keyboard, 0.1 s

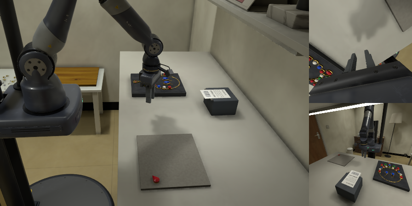R 6 527 921, 0 100 1, -34 1 -94, 27. Base. Camera 1428, 2 51 86, 100 -4 0

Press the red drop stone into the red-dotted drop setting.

> d2 s28 e2
